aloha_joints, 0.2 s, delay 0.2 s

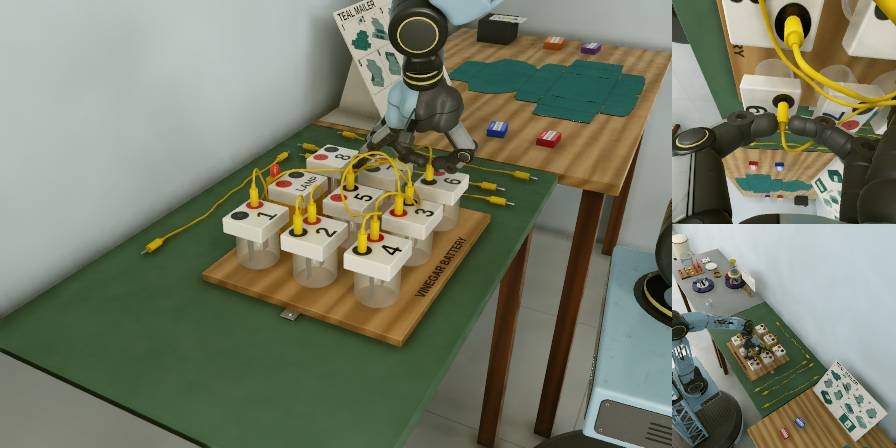R joints 6 -1 6 129 -25 55 18, 481 -99 130, -1 -35 -94, 100 -5 0, 9, tips 0 -18 158, 30 117 163, 0 14 159, -30 117 164. Torso joints 265. Base. Camera 215 894 598, 35 -80 -50, -92 -40 0
[0.104, -0.009, 0.097, 2.256, -0.437, 0.952, 0.306, 0.06, 0.000, -0.018, 0.158, 0.030, 0.117, 0.163, 0.000, 0.014, 0.159, -0.030, 0.117, 0.164, 0.265, 0.000, 0.000, 0.000]

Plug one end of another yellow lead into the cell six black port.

[0.139, -0.027, 0.056, 2.232, -0.299, 0.945, 0.140, 0.11, 0.000, -0.021, 0.158, 0.030, 0.126, 0.156, 0.000, 0.019, 0.160, -0.030, 0.125, 0.157, 0.265, 0.000, 0.000, 0.000]
